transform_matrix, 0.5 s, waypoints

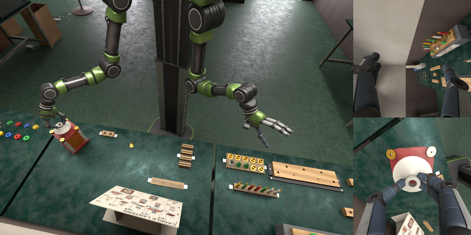R 566 -461 241, 0 1 -100, -99 15 0, 23, tips 0 -21 145, 12 19 146, -12 20 146. L 340 664 512, 49 86 -14, -8 -12 -99, 126, tips 0 75 145, 12 -74 147, -12 -74 147. Base. Camera 852 406 1176, -54 -21 -81, -39 92 3
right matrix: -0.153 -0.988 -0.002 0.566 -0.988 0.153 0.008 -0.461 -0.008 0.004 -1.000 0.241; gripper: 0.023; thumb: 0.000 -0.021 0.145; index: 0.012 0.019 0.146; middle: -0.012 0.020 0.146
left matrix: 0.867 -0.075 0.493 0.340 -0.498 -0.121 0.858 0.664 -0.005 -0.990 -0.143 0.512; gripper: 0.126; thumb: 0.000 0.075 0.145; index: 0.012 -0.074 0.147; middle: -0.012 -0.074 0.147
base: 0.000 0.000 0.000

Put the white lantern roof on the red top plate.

right matrix: -0.153 -0.988 -0.002 0.566 -0.988 0.153 0.008 -0.460 -0.008 0.003 -1.000 0.226; gripper: 0.009; thumb: 0.000 -0.013 0.143; index: 0.012 0.013 0.144; middle: -0.012 0.012 0.144
left matrix: 0.867 -0.074 0.493 0.340 -0.498 -0.122 0.858 0.664 -0.004 -0.990 -0.143 0.512
base: 0.000 0.000 -0.001
